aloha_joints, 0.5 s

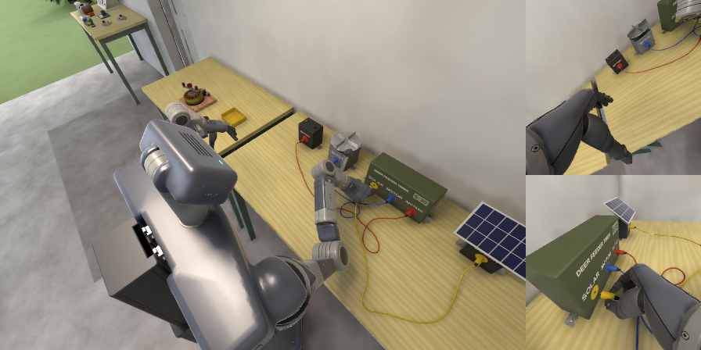R joints -12 50 -40 60 -23 -100 139, 638 -70 52, 64 1 -77, 2 -100 0, 2, tips 16 36 124, 16 61 126, 7 45 63, -10 43 56, -22 42 51. L joints -76 -66 139 125 88 -107 8, 287 393 230, 0 0 -100, -100 0 0, 96, tips 15 12 123, 21 -106 124, 4 -106 125, -13 -107 122, -28 -104 102. Torso joints 572. Base. Camera 19 -343 925, 32 55 -77, 78 -61 -12
[-1.319, -1.150, 2.435, 2.181, 1.542, -1.867, 0.135, 1.00, 0.015, 0.012, 0.123, 0.021, -0.106, 0.124, 0.004, -0.106, 0.125, -0.013, -0.107, 0.122, -0.028, -0.104, 0.102, -0.204, 0.868, -0.703, 1.052, -0.405, -1.750, 2.420, 0.02, 0.016, 0.036, 0.124, 0.016, 0.061, 0.126, 0.007, 0.045, 0.063, -0.010, 0.043, 0.056, -0.022, 0.042, 0.051, 0.572, 0.000, 0.000, 0.000]

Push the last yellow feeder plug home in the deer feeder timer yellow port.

[-1.320, -1.150, 2.434, 2.181, 1.542, -1.867, 0.135, 1.00, 0.015, 0.012, 0.123, 0.021, -0.106, 0.124, 0.004, -0.106, 0.125, -0.013, -0.107, 0.122, -0.028, -0.104, 0.102, -0.238, 0.922, -0.677, 0.942, -0.392, -1.730, 2.454, 0.00, 0.015, 0.048, 0.120, 0.017, 0.050, 0.122, 0.007, 0.045, 0.063, -0.010, 0.043, 0.055, -0.022, 0.042, 0.051, 0.572, 0.000, 0.000, 0.000]
